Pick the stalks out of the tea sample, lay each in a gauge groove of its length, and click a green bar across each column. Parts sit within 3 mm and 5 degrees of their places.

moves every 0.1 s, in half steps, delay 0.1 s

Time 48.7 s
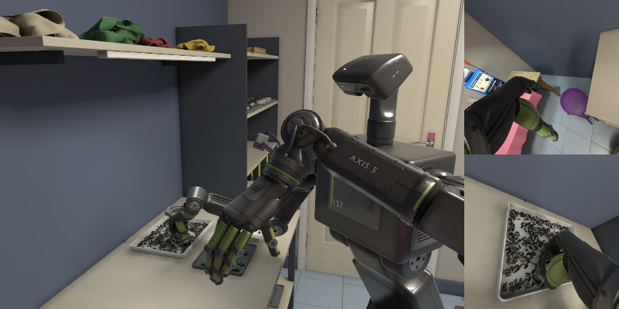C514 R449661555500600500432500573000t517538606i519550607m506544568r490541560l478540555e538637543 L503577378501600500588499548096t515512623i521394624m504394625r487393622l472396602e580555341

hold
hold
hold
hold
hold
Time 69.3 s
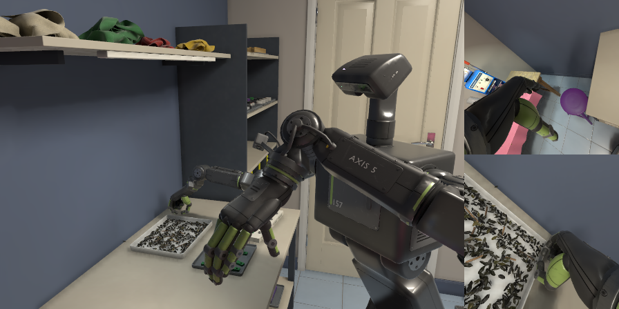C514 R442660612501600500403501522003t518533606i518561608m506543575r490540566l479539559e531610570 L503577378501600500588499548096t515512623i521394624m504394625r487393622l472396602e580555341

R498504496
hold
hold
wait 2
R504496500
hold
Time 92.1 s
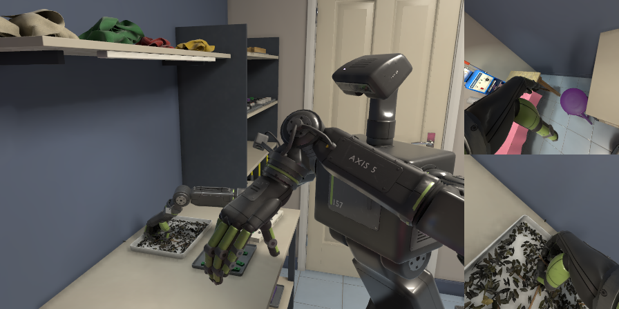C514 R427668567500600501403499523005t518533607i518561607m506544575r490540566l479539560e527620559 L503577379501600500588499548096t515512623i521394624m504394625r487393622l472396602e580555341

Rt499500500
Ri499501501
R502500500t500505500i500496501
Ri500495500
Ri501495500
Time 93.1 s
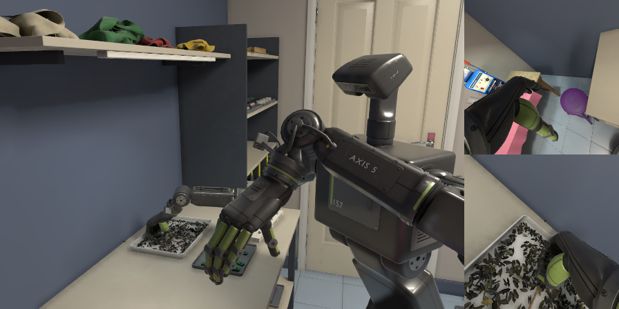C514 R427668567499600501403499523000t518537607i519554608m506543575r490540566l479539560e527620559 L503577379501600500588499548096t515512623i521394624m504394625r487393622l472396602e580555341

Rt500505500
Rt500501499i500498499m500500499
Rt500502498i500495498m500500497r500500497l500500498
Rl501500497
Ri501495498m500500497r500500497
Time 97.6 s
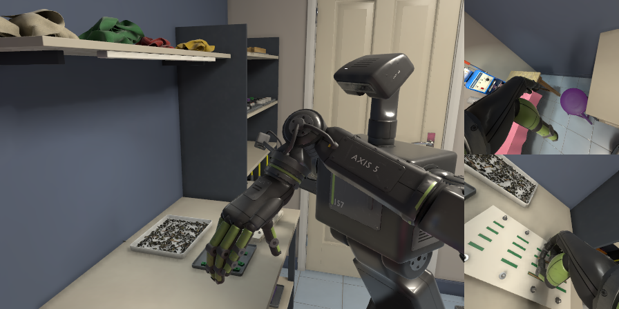C514 R529658607499600500411500546000t517539606i519553608m506544566r490541559l479540553e608619549 L504577379501600500588499548096t515512623i521394624m504394625r487393622l472396602e580555341

hold
hold
hold
hold
hold
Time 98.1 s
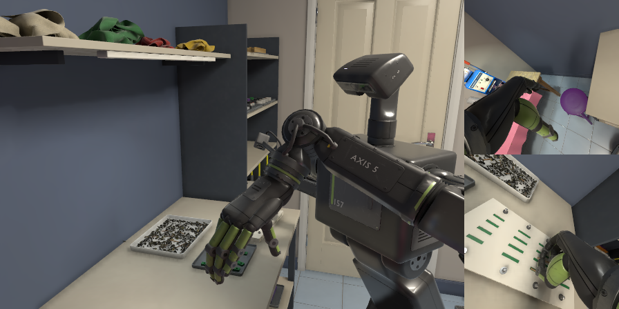C514 R530661607500600500412500547000t517539606i519553608m506544566r490541559l479540553e607621547 L503577379501600500588499548096t515512623i521394624m504394625r487393622l472396602e580555341

hold
R498498498
hold
hold
R500498500
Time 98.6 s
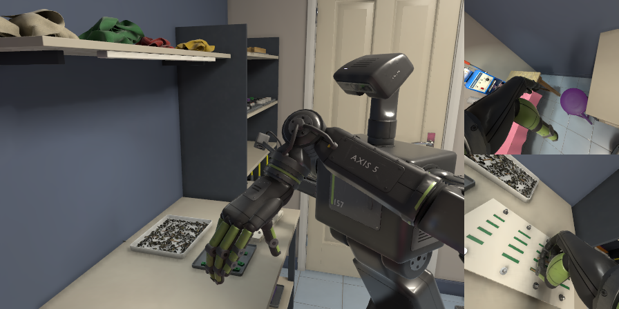C514 R530661607500600500412500547000t517539606i519553608m506544566r490541559l479540553e607621547 L503577379501600500588499548096t515512623i521394624m504394625r487393622l472396602e580555341

hold
hold
R502504500500502500500
R502510500500506502500
R502512498500506502500
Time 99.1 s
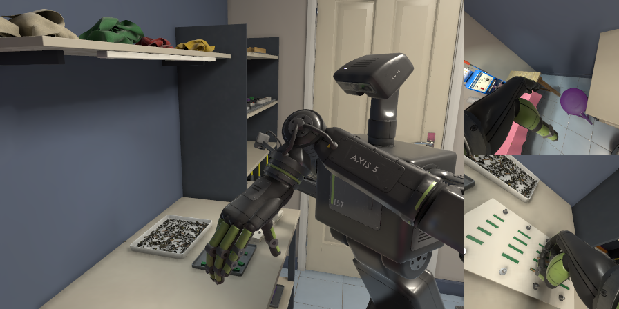C514 R530661607500600500412500548000t517539606i519553608m506544566r490541559l479540553e607622546 L503577379501600500588499548096t515512623i521394624m504394625r487393622l472396602e580555341

R502512498500504500500
R500508498
R498502496r500501499l500501500
Rt500501500i500499500
Rt500499500i500501500r500499500l500499500
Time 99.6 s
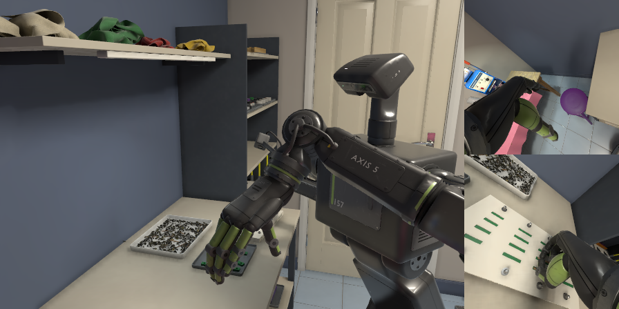C514 R530663607499600500413500550000t517539606i519553608m506544566r490542558l479541553e607623545 L504577378501600500588499548096t515512623i521394624m504394625r487393622l472396602e580555341

Rt500497500i500503500r500499501l500499500
Rt500495501i499505500
Rt500494500i499508500m500500502r500500502l500500502
Rt500495501i499508501m500500505r500500504l501498503
Rt500496500l501498503
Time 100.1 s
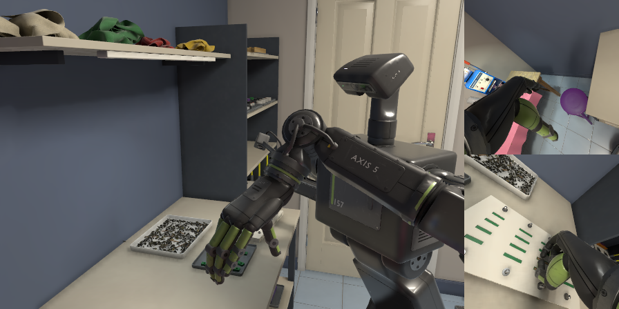C514 R530664607500600500413500550002t517534606i518559607m506544567r490541560l478540554e607623545 L503577379501600500588499548096t515512623i521394624m504394625r487393622l472396602e580555341

Ri499504500m500500505r499500503l501499503
R500494500i499502500m500500504r499500504l500501504
R502488502t501502499i500498499r500500503l500501502
R511474518t501504499i501495499m500500498r500500499l500501499
R523464539r500500497
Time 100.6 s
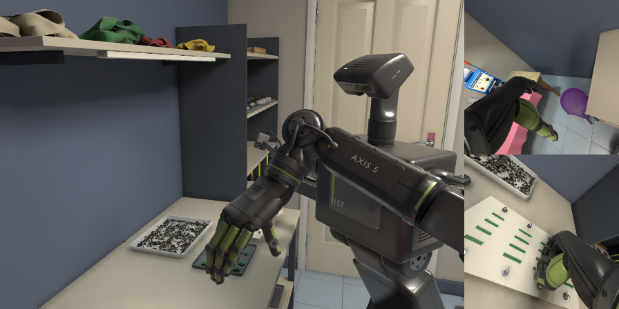C514 R530662607500600500413500550005t518533606i518562607m506543573r490541565l479539559e607621547 L503577379501600500588499548096t515512623i521394624m504394625r487393622l472396602e580555341

R521472533t500499501i500501501m500500501r500500501l500500501
R510488514t500501500i500499500m500500502r500500501l500500501
Rt500498501i500500501m500500503r500500502l500500502
Ri500500501r500500501
Rt499499501
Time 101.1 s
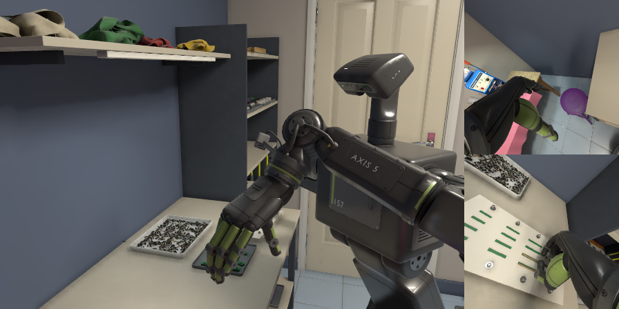C514 R534658613500600500413500550002t518535606i518560607m506543573r490541565l478539559e608619549 L504577379501600500588499548096t515512623i521394624m504394625r487393622l472396602e580555341

hold
hold
hold
hold
hold
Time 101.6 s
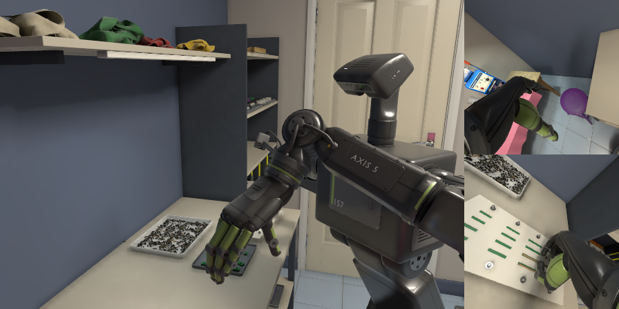C514 R534658613500600500413500550003t517534607i518561608m506543574r490541566l478539559e608619549 L503577379501600500588499548096t515512623i521394624m504394625r487393622l472396602e580555341

hold
hold
R478484493500506500500
R451474483500512500500
R425476472500516498500
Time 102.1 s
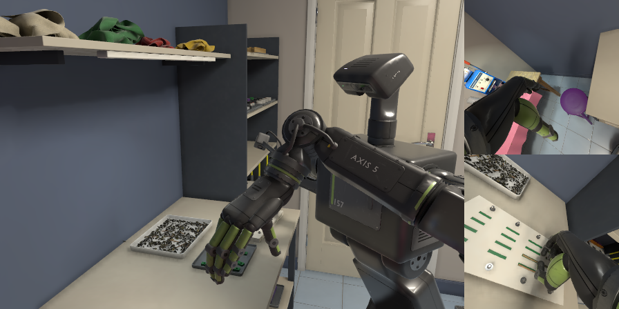C514 R532657612499600500414500551003t517534607i518561608m506543574r490541566l478539559e607619550 L504577379501600500588499548096t515512623i521394624m504394625r487393622l472396602e580555341

R407486465500520498500
R397492461502522500500
R397496461502522500500
R397496463500522500500
R397496463500524500500
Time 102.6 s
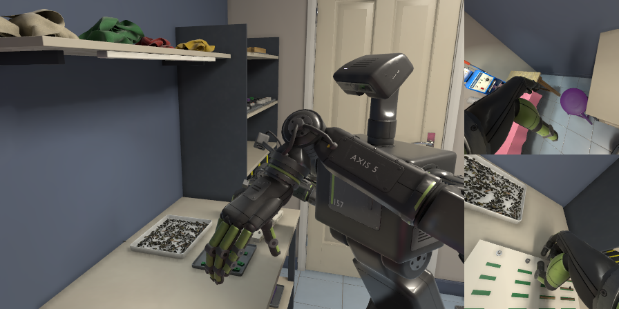C514 R508654603500600500425500566003t517534607i518561608m506543574r490541566l478539559e592626555 L503577379501600500588499548096t515512623i521394624m504394625r487393622l472396602e580555341

R399496461500524500500
R399496461500522500500
R399498461500522500500
R399498461500522502500
R399496461500522502500
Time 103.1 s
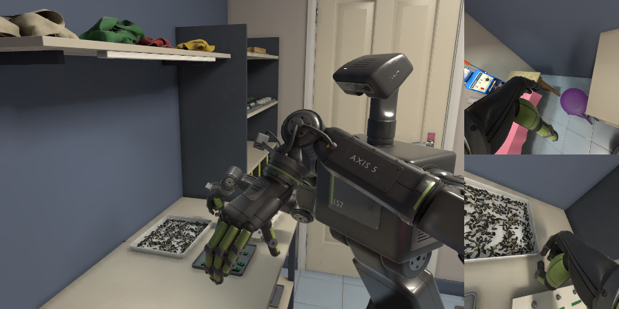C514 R480654594501600500442501581003t517534607i518561608m506543574r490541566l478539559e564632558 L503577379501600500588499548096t515512623i521394624m504394625r487393622l472396602e580555341

R399496461500522500500
R399496461500522500500
R399496461500522500500
R401496463500522500500
R405500463502520502500
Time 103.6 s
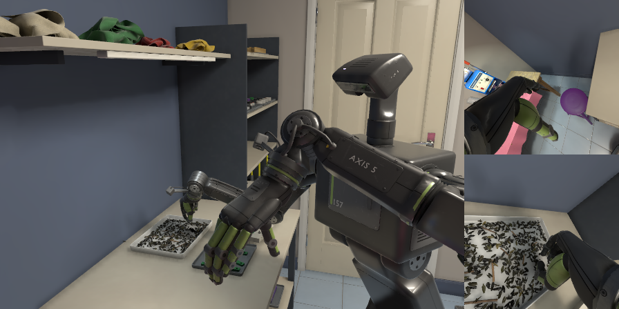C514 R449654582501600499462501593003t517534607i518561608m506543574r490541566l478539559e528627551 L503577378501600500588499548096t515512623i521394624m504394625r487393622l472396602e580555341

R411514465502520502500
R421528468500518502500
R443532476500512502500
R466528485500506502500
R486516492
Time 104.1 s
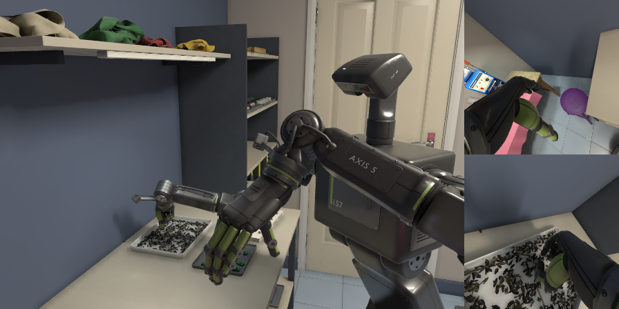C514 R429659575501600500477500597003t517534607i518561608m506543574r490541566l478539559e511621541 L503577378501600500588499548096t515512623i521394624m504394625r487393622l472396602e580555341

hold
hold
hold
R502498498
hold
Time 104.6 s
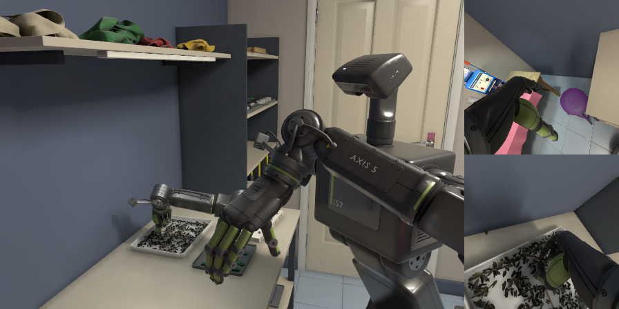C514 R427662575500600500478500598003t517534607i518561608m506543574r490541566l478539559e509620539 L503577378501600500588499548096t515512623i521394624m504394625r487393622l472396602e580555341

R500500500500498500500t500499500
R494506502500494500500
R490510504500488500500
R486514504500486502500
R486514502500490502500
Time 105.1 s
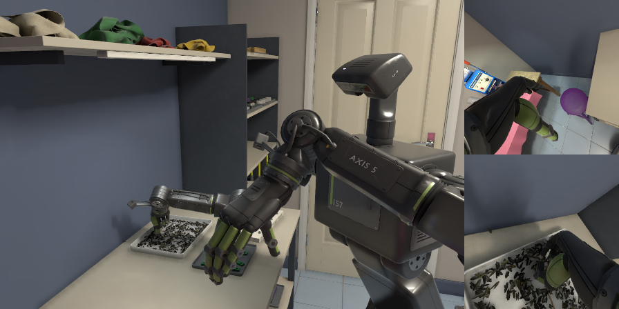C514 R425664575500600500472500596004t517533607i518561608m506543574r490541566l478539559e508619539 L503577378501600500588499548096t515512623i521394624m504394625r487393622l472396602e580555341

R488514496
R492512496
R496510496
R500506498
R502504498500498500500i500501500
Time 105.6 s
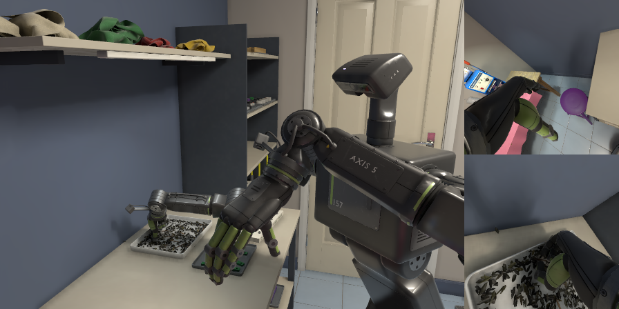C514 R422668575500600500470500595004t517533607i518560608m506543574r490541566l478539559e506618538 L503577378501600500588499548096t515512623i521394624m504394625r487393622l472396602e580555341

hold
hold
Rt500505499i500495500
hold
Rt500504500
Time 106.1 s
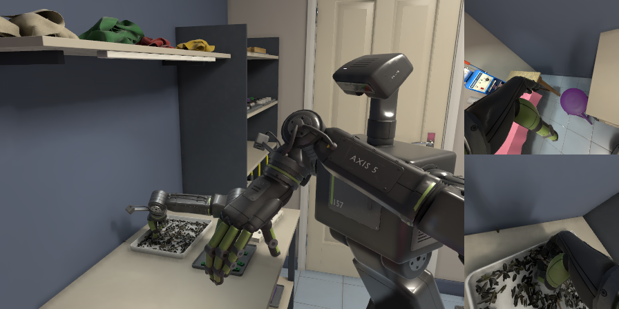C514 R422668575499600500469499595001t517535606i518558608m506543574r490541566l478539559e506618538 L503577378501600500588499548096t515512623i521394624m504394625r487393622l472396602e580555341

Ri501495500
hold
Rt500502500i500495500
Rt500503500i500495500
Rt500500499i500499500
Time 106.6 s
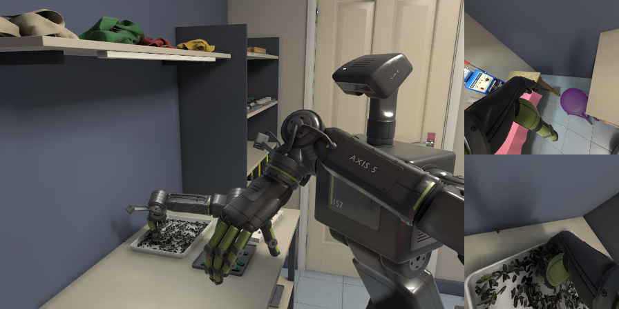C514 R421668575499600500469500595000t517538607i519553608m506543574r490541566l478539559e506618538 L503577379501600500588499548096t515512623i521394624m504394625r487393622l472396602e580555341

Rt501503498i501497498m500500499r500500499l500500499
Rt501504497i501495497m500500497r500500497l501500497
R504498498t501504498
R504492498m500500497r500500497
R504476498m500500497r500500497l500500498
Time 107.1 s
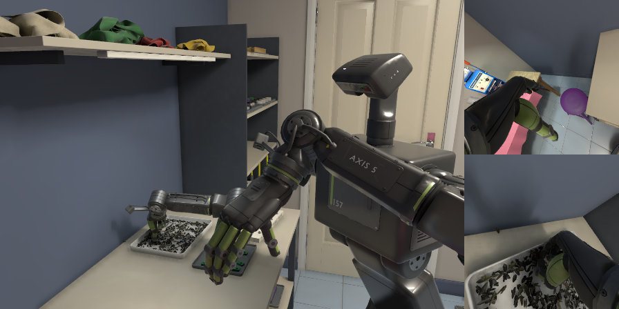C514 R421668575500600500469500595000t518538606i519553608m506543571r490540563l479539557e506618538 L503577378501600500588499548096t515512623i521394624m504394625r487393622l472396602e580555341

R502456500i501496498m500500497l500500498
R504458500m500500497r500500497l500501498
R504476500
Rm500501498r500501498l500501498
R502496500
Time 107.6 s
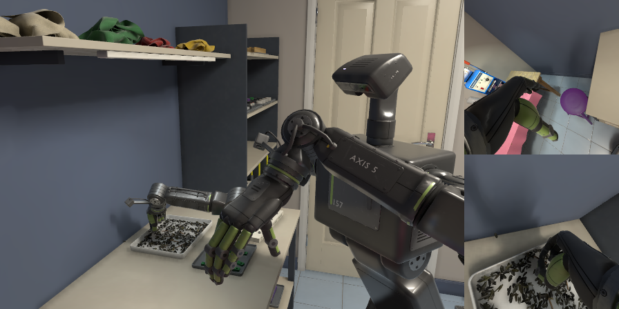C514 R422661575500600500469500595000t518538606i519552608m506543567r490540559l479540554e506617539 L503577378501600500588499548096t515512623i521394624m504394625r487393622l472396602e580555341

hold
hold
hold
R506496500
hold
hold
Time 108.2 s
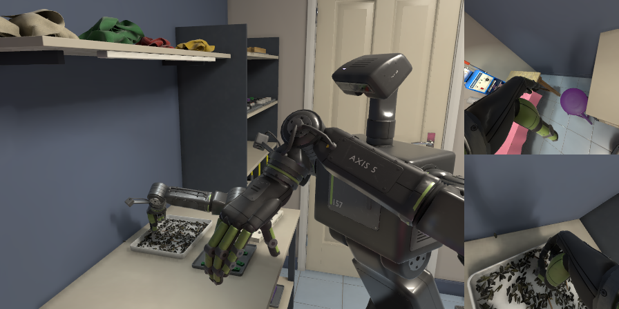C514 R422661575500600500469500595000t518538606i519552608m506544566r490541558l478541553e506617539 L503577378501600500588499548096t515512623i521394624m504394625r487393622l472396602e580555341

hold
R524478503500496500500e523510523
R550462509500492500500
R578462516500486500500
R601470519500480500500
R613482521500476500500
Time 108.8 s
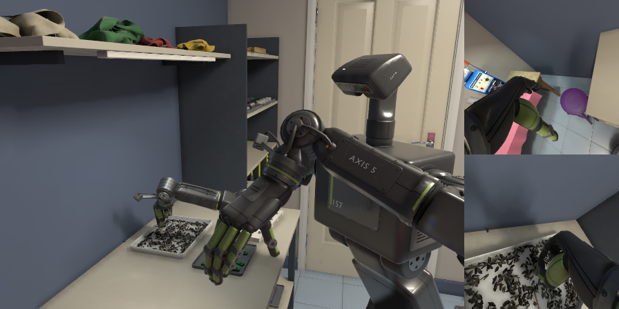C514 R431656577500600500463500593000t518538606i519552608m506544566r490541558l478541553e516622547 L503577378501600500588499548096t515512623i521394624m504394625r487393622l472396602e580555341

R615492519500476500500
R615498519500478498500
R615498521500478498500
R615498523498476498500
R615498523498476498500
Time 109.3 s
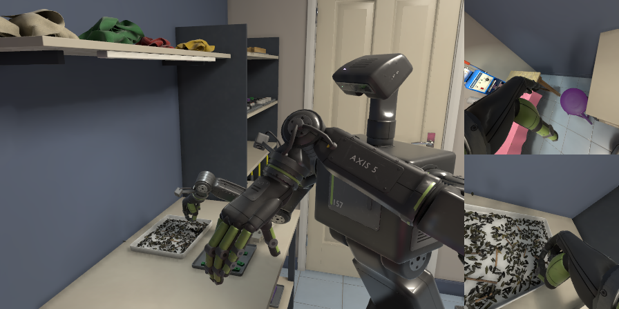C514 R461654582499600500444499583000t518538606i519552608m506544566r490541558l478541553e547631556 L503577378501600500588499548096t515512623i521394624m504394625r487393622l472396602e580555341

R615498523500478500500
R615498521500478500500e622490496
R615498521500478500500
R613498521500478500500
R613498519500476500500
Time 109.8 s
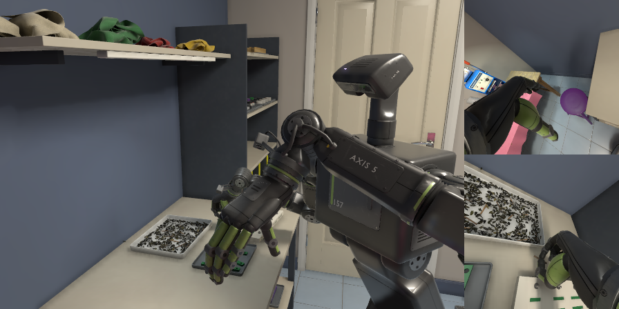C514 R491654588500600500427500568000t518538606i519552608m506544566r490541558l478541553e580630556 L503577379501600500588499548096t515512623i521394624m504394625r487393622l472396602e580555341

R611500519500476500500
R607508521500478500500
R597520517500482500500
R566530512500488500500
R534534505500494500500
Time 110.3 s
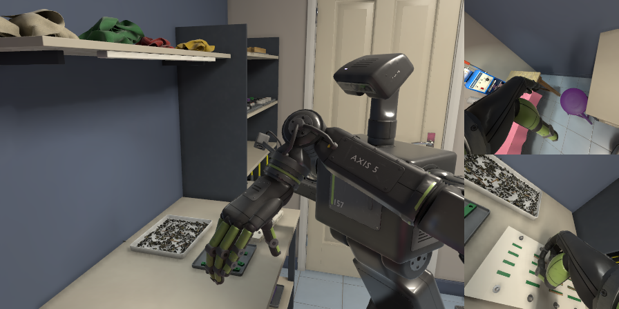C514 R520656593500600500415500552000t518538606i519552608m506544566r490541558l478541553e607621547 L504577379501600500588499548096t515512623i521394624m504394625r487393622l472396602e580555341

R512524500
hold
R498500500
hold
R500498500500498500500
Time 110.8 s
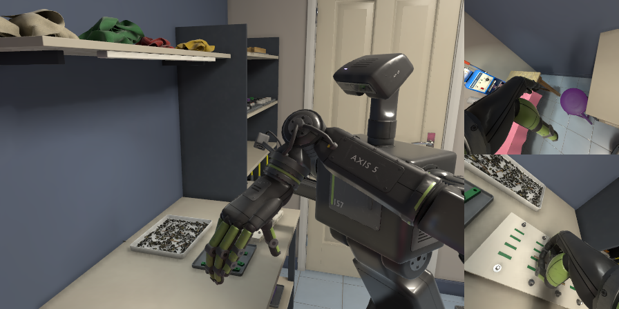C514 R524661594499600500413500550000t518538606i519552608m506544566r490541558l478541553e610621544 L503577379501600500588499548096t515512623i521394624m504394625r487393622l472396602e580555341

R500500500500496498500
R498502500500494498500
R498504498500492500500
R498506500500490500500
R500506500500490500500
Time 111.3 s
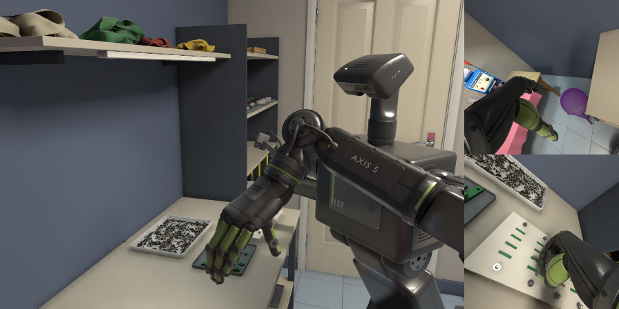C514 R524662594500600500411500545000t518538606i519552608m506544566r490541558l478541553e610619546 L503577379501600500588499548096t515512623i521394624m504394625r487393622l472396602e580555341

R500504500500492500500
R500506498500494500500
R498508498
R498506498500498500500
R498502496t500503499i500497499m500500499r500501500
